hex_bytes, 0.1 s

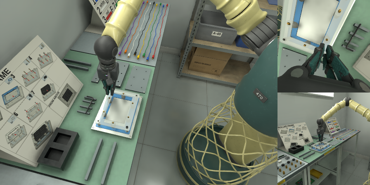R -90 640 534, 1 100 0, -99 1 11, 8. Base. Camera 1568, 5 77 63, 100 -6 0

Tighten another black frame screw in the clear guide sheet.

800800800800800800FFE800800800
